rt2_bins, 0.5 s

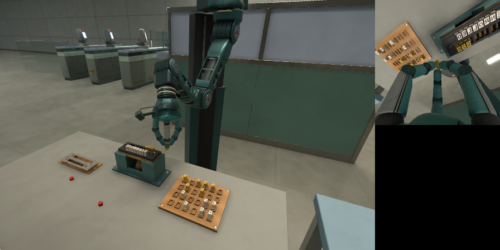R 400 -373 156, -1 -2 -100, -97 24 1, 9, tips 0 -13 152, 11 7 153, -11 6 153. Base. Camera 938 -493 486, -85 30 -43, 33 94 2

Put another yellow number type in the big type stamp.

0 82 80 126 130 125 126 255 128 128 128 128 128 128 128 128 128 128 128 128
